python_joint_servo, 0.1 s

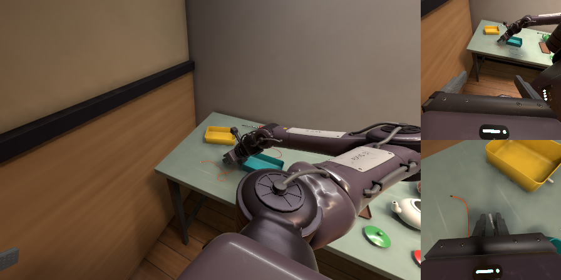R joints 86 132 -110 113 -31 -7 -91, 282 -623 16, 54 -24 -81, -41 -91 0, 22. L joints 78 47 -39 142 -68 16 -67, 301 -33 319, 7 -81 -58, -99 -11 3, 110. Torso joints 697. Camera 91 -78 571, 36 -70 -61, -89 -46 0
right.servo_j([1.502, 2.312, -1.920, 1.971, -0.544, -0.119, -1.594])
right.gripper.move(0.022)
left.servo_j([1.362, 0.816, -0.683, 2.472, -1.179, 0.280, -1.177])
left.gripper.move(0.110)
torso.move(0.697)

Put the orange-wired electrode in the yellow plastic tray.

right.servo_j([1.504, 2.309, -1.925, 1.969, -0.541, -0.120, -1.595])
right.gripper.move(0.000)
left.servo_j([1.364, 0.812, -0.686, 2.468, -1.180, 0.279, -1.177])
